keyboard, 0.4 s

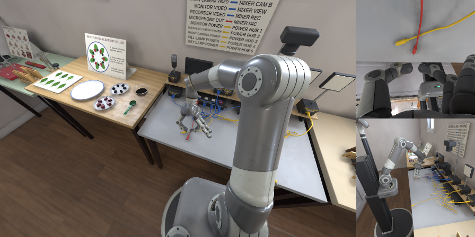R 62 629 397, -6 88 -47, 95 -9 -29, 11, tips 0 -19 158, 30 123 159, 0 16 160, -30 124 158. Base. Head 16 52. Camera 701, 0 79 62, 100 0 0

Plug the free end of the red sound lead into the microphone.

> d1 f18 q2
